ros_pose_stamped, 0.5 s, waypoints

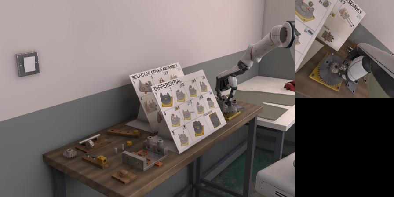R 733 -320 949, 1 0 -100, 97 23 1, 14, tips 21 43 177, 22 92 178, 10 64 89, -15 60 80, -31 60 72. Base. Camera -336 1007 1457, 77 -57 -29, -60 -80 -2
pose: {position: {x: 0.7333, y: -0.3200, z: 0.9490}, orientation: {x: 0.620, y: 0.785, z: 0.003, w: 0.002}}
gripper: {position: 0.0139}
thumb: {thumb_x: 0.0213, thumb_y: 0.0426, thumb_z: 0.1765}
index: {index_x: 0.0216, index_y: 0.0920, index_z: 0.1775}
middle: {middle_x: 0.0096, middle_y: 0.0636, middle_z: 0.0891}
ring: {ring_x: -0.0146, ring_y: 0.0603, ring_z: 0.0795}
little: {little_x: -0.0310, little_y: 0.0595, little_z: 0.0719}
base: {forward: 0.0000, left: 0.0000, turn_left: 0.000}

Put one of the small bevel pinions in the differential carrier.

pose: {position: {x: 0.7330, y: -0.3199, z: 0.9413}, orientation: {x: 0.616, y: 0.788, z: -0.001, w: -0.003}}
gripper: {position: 0.0000}
thumb: {thumb_x: 0.0225, thumb_y: 0.0573, thumb_z: 0.1726}
index: {index_x: 0.0236, index_y: 0.0781, index_z: 0.1737}
ring: {ring_x: -0.0149, ring_y: 0.0608, ring_z: 0.0793}
little: {little_x: -0.0304, little_y: 0.0595, little_z: 0.0718}
